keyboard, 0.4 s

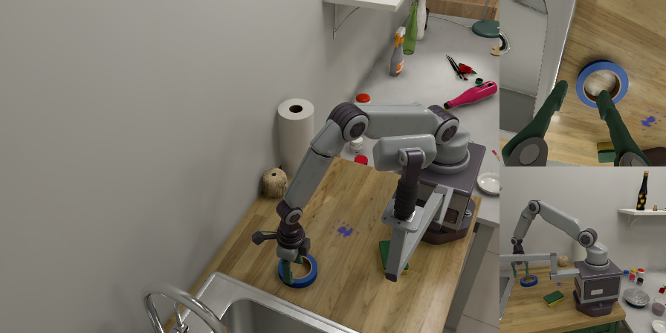R 19 1058 762, 1 100 0, 41 0 91, 50. Camera 1128, -6 67 74, 100 9 0

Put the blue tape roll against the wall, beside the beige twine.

> a1 f34 s4
